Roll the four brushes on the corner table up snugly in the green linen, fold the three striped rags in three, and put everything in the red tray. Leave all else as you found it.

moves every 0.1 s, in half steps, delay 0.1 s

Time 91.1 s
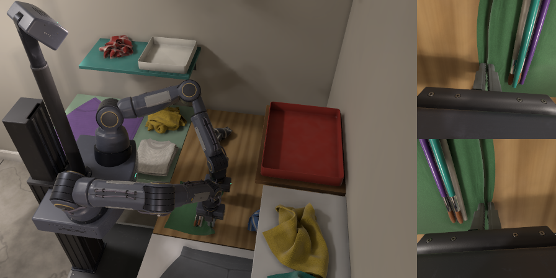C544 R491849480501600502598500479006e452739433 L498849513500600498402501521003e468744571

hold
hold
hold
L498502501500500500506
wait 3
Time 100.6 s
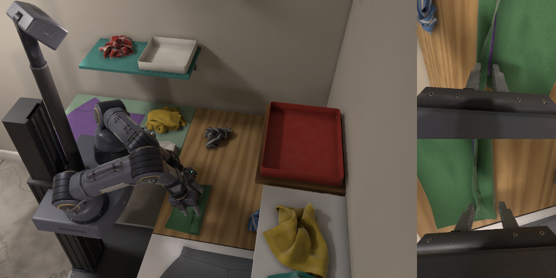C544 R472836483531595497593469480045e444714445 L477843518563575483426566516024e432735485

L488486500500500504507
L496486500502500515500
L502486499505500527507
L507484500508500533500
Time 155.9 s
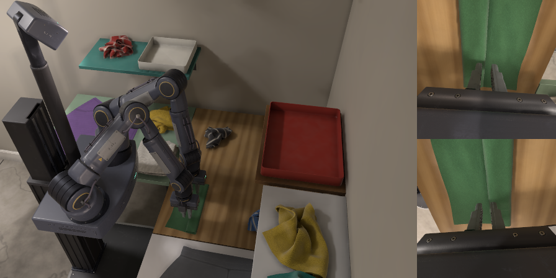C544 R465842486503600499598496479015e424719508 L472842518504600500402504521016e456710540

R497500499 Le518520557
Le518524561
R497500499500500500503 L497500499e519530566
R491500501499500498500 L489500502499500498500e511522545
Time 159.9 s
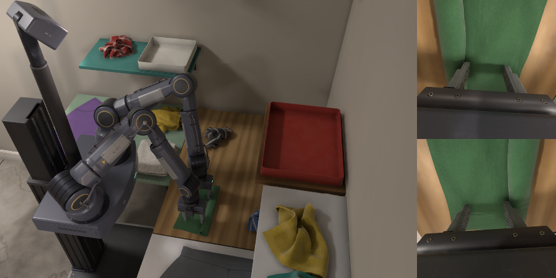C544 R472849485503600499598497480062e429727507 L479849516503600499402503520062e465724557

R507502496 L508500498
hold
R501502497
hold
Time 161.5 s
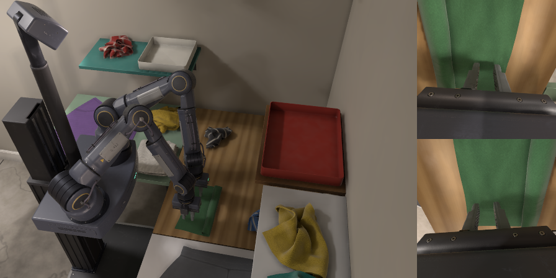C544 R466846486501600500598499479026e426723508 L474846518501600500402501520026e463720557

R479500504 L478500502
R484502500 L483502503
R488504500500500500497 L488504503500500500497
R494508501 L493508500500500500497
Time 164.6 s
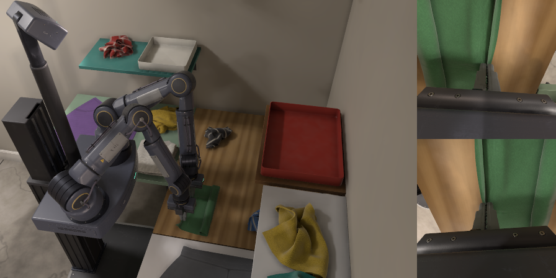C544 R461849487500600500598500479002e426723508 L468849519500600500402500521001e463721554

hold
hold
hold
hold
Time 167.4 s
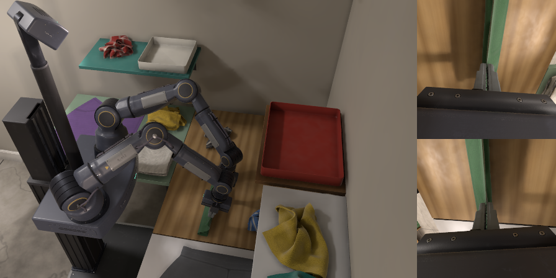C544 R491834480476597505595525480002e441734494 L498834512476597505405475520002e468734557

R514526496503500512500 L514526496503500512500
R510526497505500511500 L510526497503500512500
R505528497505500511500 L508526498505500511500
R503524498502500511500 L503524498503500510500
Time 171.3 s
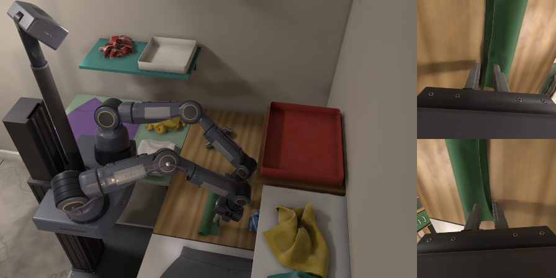C544 R498842479462592508590539481022e451753482 L505842511462592508410461519022e471751547

R498482501497500490500 L497482499499500491500
R494486501496500486508 L492486502496500486508e497466530
R488486503497500483500 L488486503495500484500e496464535
R483488503498500485509e479456527 L483488503497500483508
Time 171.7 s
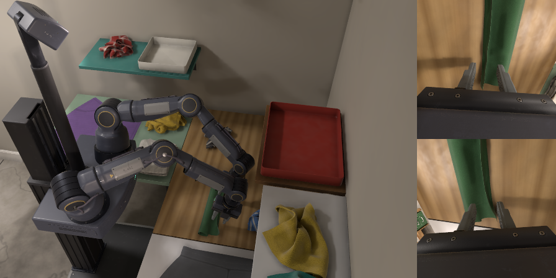C544 R498839479469595506593531480038e448746486 L504839511469595506407469520038e470745551

R479488504497500483500e475452529 L479488504497500483500
R476490503495500484508 L477490505497500483509
R475492506495500484500 L475492506497500483500
R474496504497500483505 L474496504495500484505
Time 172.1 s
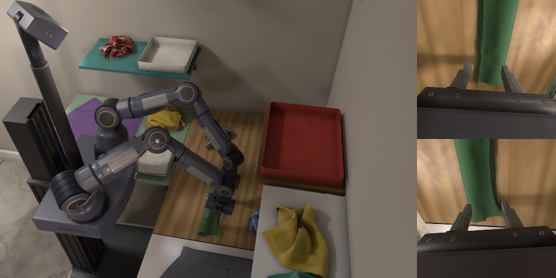C544 R494837480481598504596520479055e443736493 L500837512482598504404481520055e468736557

R473500505497500483500 L474500504495500484500
R473504505497500483505 L473504505497500483505
R473506505496500481500 L473506505497500483500
R476506503496500481500 L476506503497500483500
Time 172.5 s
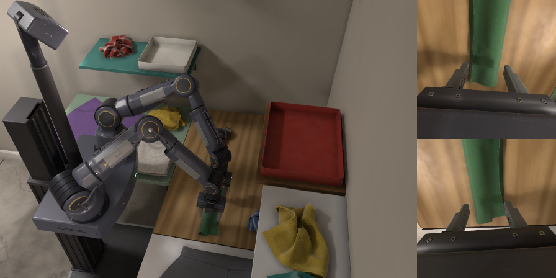C544 R488838481494600502598507479065e436729499 L495838513494600501402494521065e466728560

R485504502 L485502502498500489500
R493500500 L493500500500500496500
hold
hold
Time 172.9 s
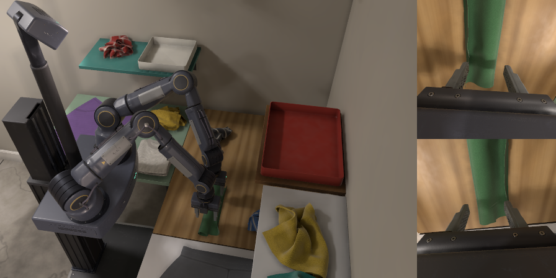C544 R486839482500600500598500479065e433726503 L493839514500600500402500521065e464723560

R497506499500500500493 L497506499500500500493
R497516499499500498486 L496514498500500500486
R497520499 L497520499
R497520499500500500500 L496520500
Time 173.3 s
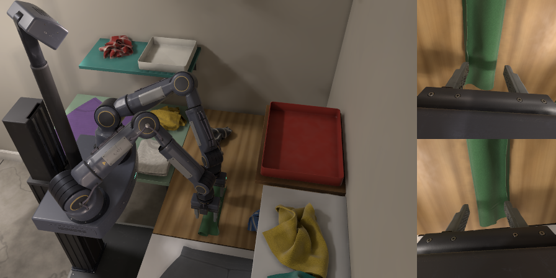C544 R486841482500600500598500479065e433727503 L492841513500600500402500521065e465724560

R497520499 L496520500
R497520499 L497518499
R497518499 L499518498
R497516499 L499516498
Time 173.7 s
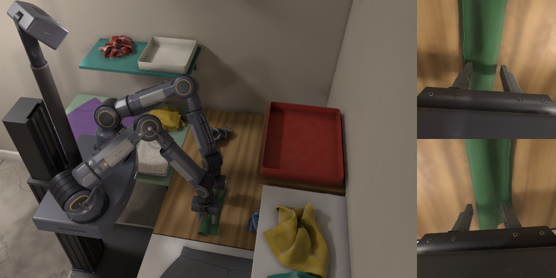C544 R485845482500600500598500479051e434730503 L492845514500600500402500521051e466727558

R499514498 L499514498
R499512498 L497512499
hold
hold
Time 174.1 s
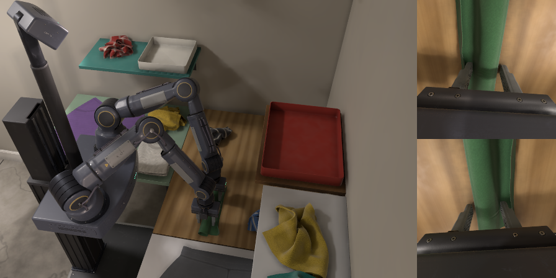C544 R485849482500600500598500479051e435732503 L492848514500600500402500521051e467730557

hold
R497500499
R497500499500500500497 L499500498500500500497
hold
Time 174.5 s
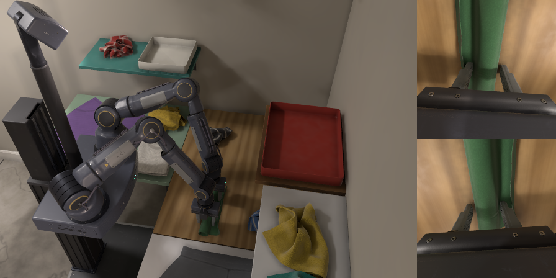C544 R485849482500600500598500479051e436733503 L492848514500600500402500521051e467730557

hold
hold
R499498498500500500497 L498498501500500500497
hold
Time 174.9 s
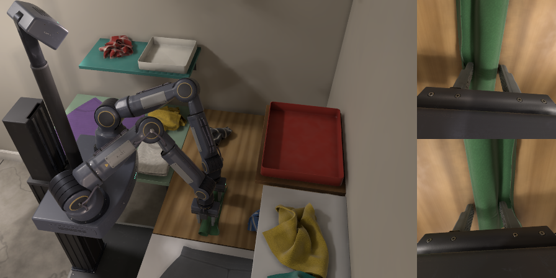C544 R485849482500600500598500479045e436733503 L492849513500600500402500521045e467730557

R499498498500500500497 L497498499500500500497
hold
R497500499502500499497 L499498498500500500497
hold
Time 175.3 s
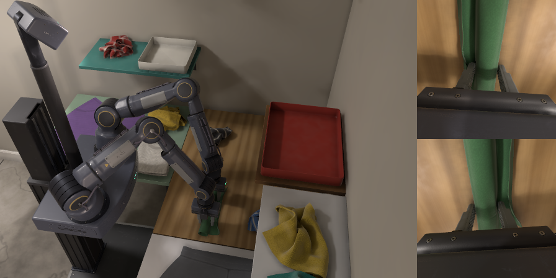C544 R485849482500600500598500479039e436733503 L492849514500600500402500521039e467730558

R497498499500500500497 L499498498500500500497
L497498499
R500498500500500500497 L497498499499500498497
hold
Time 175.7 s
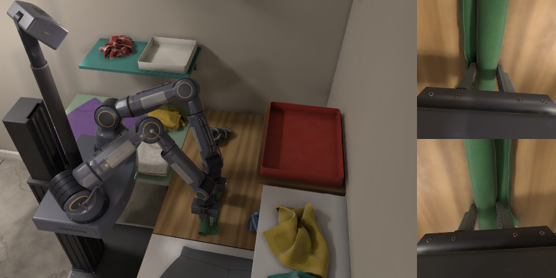C544 R485849482500600500598500479034e436733502 L492849514500600500402500521033e467730558

R499500498500500500497 L499498498502500499497
hold
R497498499500500500497 L497500499500500500497
hold
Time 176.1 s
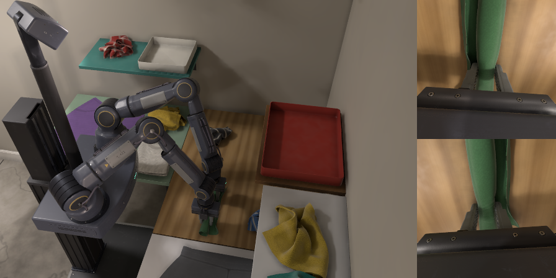C544 R485849482500600500598500479029e436733502 L492848513500600500402500521027e467730557

R497500499499500498497 L498498501500500500497
hold
R499500498500500500497 L499498498500500500497
R499500498
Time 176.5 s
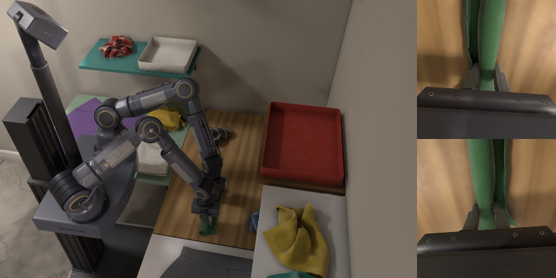C544 R485848482500600500598499479024e435733503 L492848514500600500402500521023e467730557

R497502499500500500497
R497500499
hold
hold
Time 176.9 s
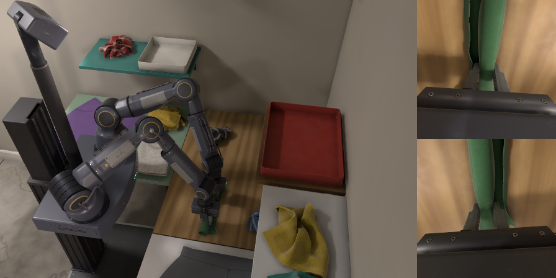C544 R486848482500600500598500479024e435733503 L492848514500600500402500521023e467730558

hold
hold
hold
hold
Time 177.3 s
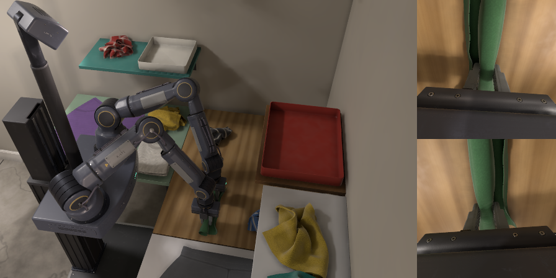C544 R486848482500600500598500479024e435732503 L492848514500600500402500521023e467730557

hold
hold
hold
hold
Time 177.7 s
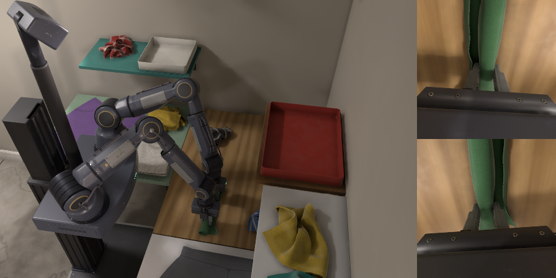C544 R486848482500600500598500479024e435732503 L492848514500600500402500521023e467730557

hold
hold
hold
hold
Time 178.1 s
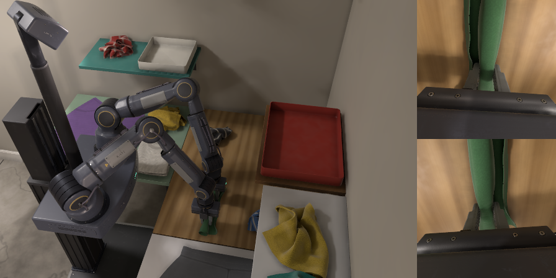C544 R486848482500600500598500479024e435732503 L492848514500600500402500521023e467730557

hold
R496496500502500503500 L496494500501500502500
R493488500501500506500 L493486500501500506500
R493482500501500506500 L491482501501500506500
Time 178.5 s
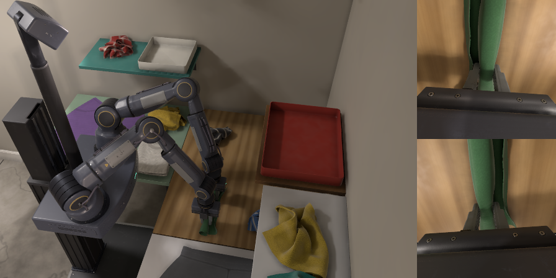C544 R485848482499600500598501479023e435732502 L492848514499600500402499521023e467730558

R493480500501500506497 L494480501501500506497
R493480500501500506500 L493480500501500506500
R493482500501500506500 L493480500501500506500
R489482502502500508500 L489482502502500508497
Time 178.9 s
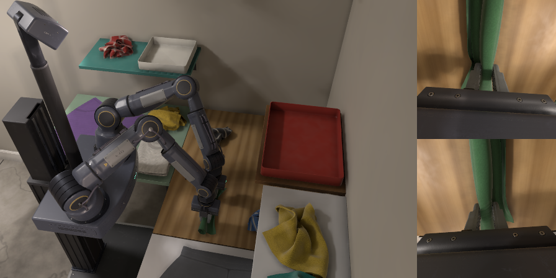C544 R484844482494600501598506479020e435731502 L491844514494600501402494521019e466728559

R485484502502500511497 L487484501502500511500
R480486502503500512500 L480486502503500512497
R474488504504500514497 L474488504504500514500
R473488505504500514500 L471488506504500514497
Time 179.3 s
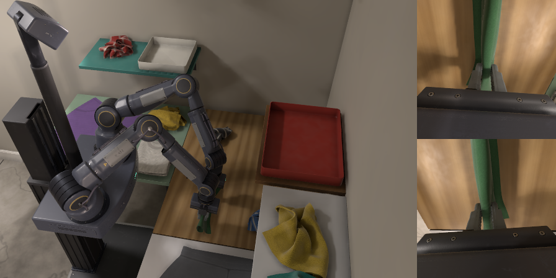C544 R481841483486599503597514479016e435729501 L488841515486599503403486520015e466728560

R471490506503500512497 L471488506503500512500
R471490506503500512500 L471490506503500512497
R473490505503500512500 L472490503503500512500
R476492503503500512500 L476490503504500514500
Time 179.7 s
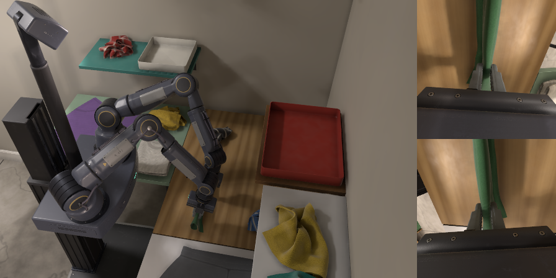C544 R475839484476597505595524480015e435728501 L482839516477597505405476520013e466728562

R480492502502500511500 L478492502503500512500
R488494503501500506500 L487496501501500509500
L493496500
R497498499
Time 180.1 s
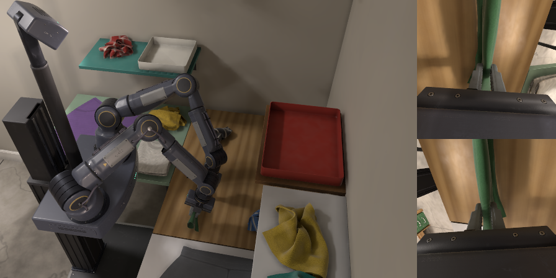C544 R472838485470595506593530480015e435728501 L478838517470595506407469520013e466729562

hold
hold
R489500502505500511500 L488500500503500510500
R479500504506500522500 L479500504505500520500
R473500505506502525500 L473500505506500525500e511536503
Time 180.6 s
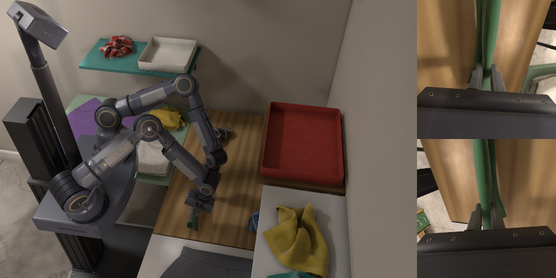C544 R471838485467594507592533481015e436729500 L477838517467594507408466519013e466729562

R466498506506502525500 L468498505505500527500e510534501
R465498507506500525500 L465498507505500527500e509532495
R466500506507500526500 L465498505506500525500e508530493
R468500505507500526500 L468500505506500525500
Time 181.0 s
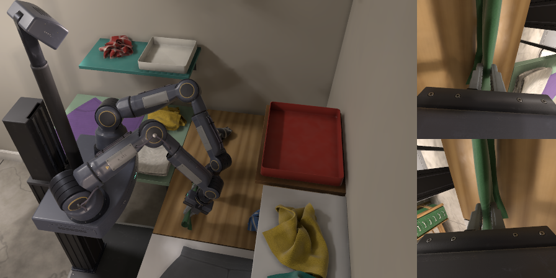C544 R465838486450586511584551482015e440733497 L471838518450586511416448518013e468736561

R470498504507500526500 L470498504507500526500
R479498504506500525500 L476498503507500526500
R485500502506500525500 L485500502506500525500
R494504501503500517500 L496504500503500517500
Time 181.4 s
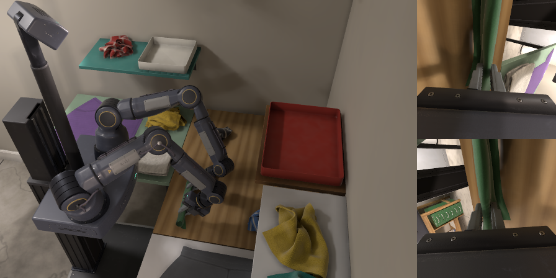C544 R459838487435574514573567485015e443739494 L466838519434574514427433515013e470743559

R499508498502500508500 L501508497
R505514497502500503500 L505514497501500502500
R510518497 L510518497501500502500
R514520496499500503500 L512518497500500504500
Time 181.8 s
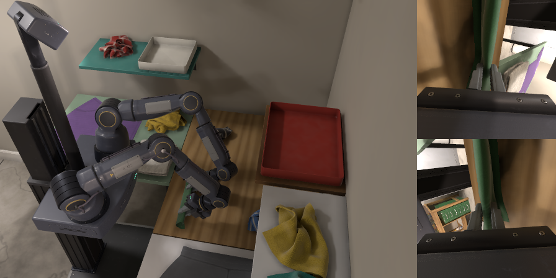C544 R459840487429568515567573486015e446744491 L466840519429569515433427514013e471748557

R514516496 L514514496
R514510496501500502500 L514510496
R516506495 L516506495
R517504494 L517504494
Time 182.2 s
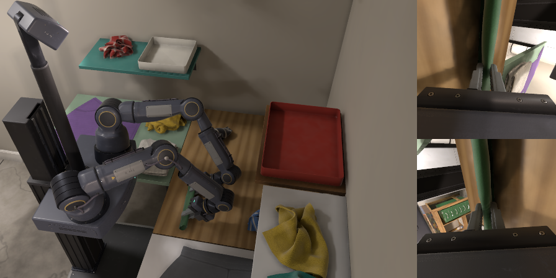C544 R462843487427567515566574486015e448750488 L469843519427567515434426514013e471753554

R519504496 L517504494
R517504494 L516504495
R516502495500500500497 L516502495
R514502496 L516502495
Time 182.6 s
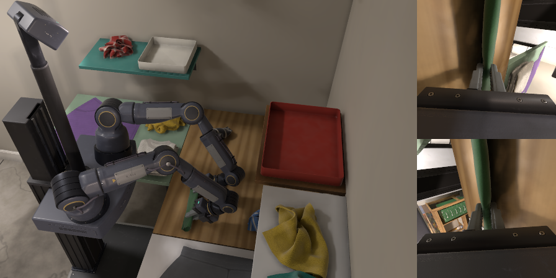C544 R467844486427567515565574486014e450754485 L473844518427567515434426514013e471756552

R512502497 L512502497
R512502497 L511502498
R510502497 L510502497
R508502498499502498500 L508502498
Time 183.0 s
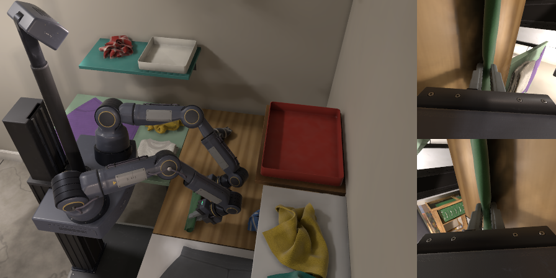C544 R470845485427567515565575486014e451758482 L477845517427567515434426514013e471759549

R506500499 L508502498
R503500498
hold
hold
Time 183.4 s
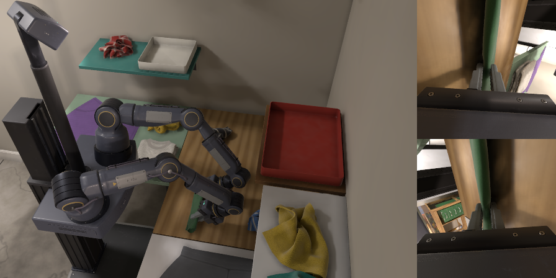C544 R472845485427567516565574486014e451759481 L478845517427567515435426514013e471760548

hold
hold
hold
hold
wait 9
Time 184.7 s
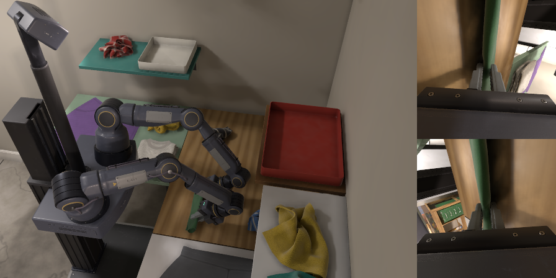C544 R472846485427567516566574486014e451759481 L478845516427567515434426514013e471760548

hold
hold
hold
R503498498498500497500 L502498499500500496500
R508498498498500492500 L508500498498500492500
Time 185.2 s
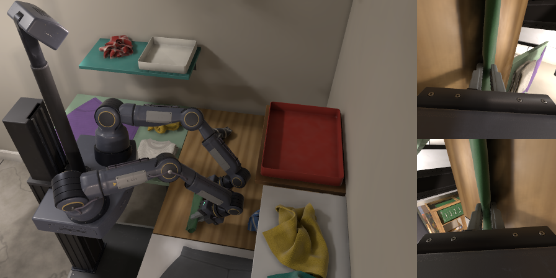C544 R472846485428567516566574486014e451759481 L478845516428567515434426514013e471760548

R510498497498500489500 L511500495499500491500
R512500497498500489500 L512500497499500491500
R514500496497500490500 L514500496498500489500
R514500496497500490500 L514502496497500490500
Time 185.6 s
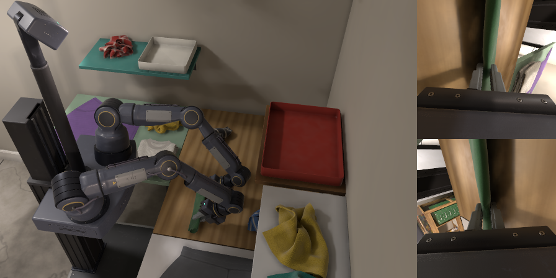C544 R474846484432572515570569485014e451757482 L481845516432572514430430514013e471758548

R514500496497500490500 L514502496498500489500
R514500496498500489500 L514502496498500489500
R516498495497500488500 L514500496497500488500
R513500494496500486500 L513502494496500486500
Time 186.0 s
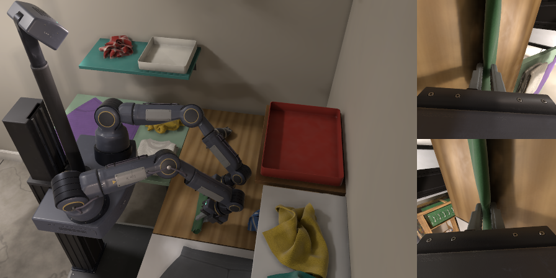C544 R478846483437577513575564484014e451756482 L485845515437577513425436516013e471756548

R514500496495500484500 L514502496496500486500
R514500496495500484500 L514502496498500485500
R514500496497500483500 L514502496498500485500
R514500496497500483500 L514502496497500483500
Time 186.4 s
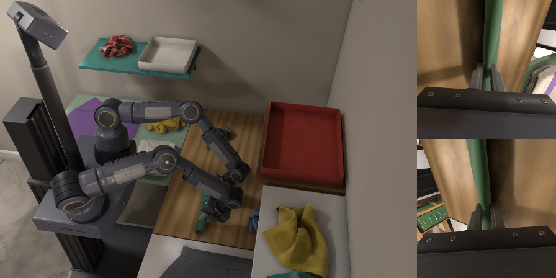C544 R481846483445583511581556483014e450752485 L488846514445583512419444517013e471753550

R512500497495502484500 L512502497495500484500
R508500498496502486500 L508500498496500486500
R505500497
hold
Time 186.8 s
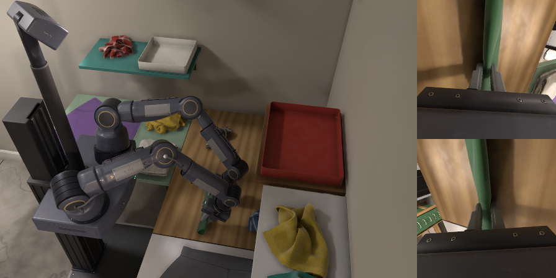C544 R484846482454588510586547481015e448748487 L490845514453588510414452518013e471749552

L499502498
R499502498499500498500
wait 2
R497500499499500498492 L497502499499500498495
hold
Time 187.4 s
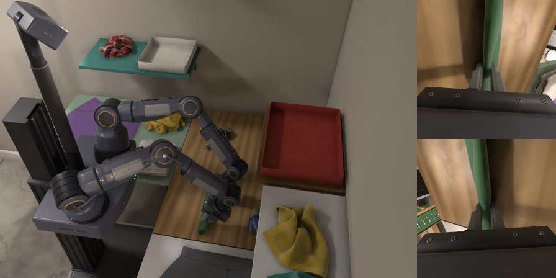C544 R484846482454588510586547482015e448747487 L491846514454588510414453518013e471748552

R497502499499500498510 L497500499501500497510
R497502499500500496503 L496500500500500496504
R496500500500500496512 L496500500500500496512
R496500500500500496500e500492500 L497500499500500496500
